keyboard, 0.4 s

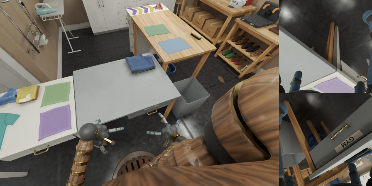R 204 993 324, -23 74 63, -25 -67 70, 195, tips 0 -110 179, 146 0 157, 0 109 179, -146 0 157. L -259 837 200, -6 99 16, 33 17 -93, 195, tips 0 110 179, 146 0 158, 0 -110 178, -143 0 160. Base. Head -20 56. Camera 1766, 0 83 56, 100 0 0

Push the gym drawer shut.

esc
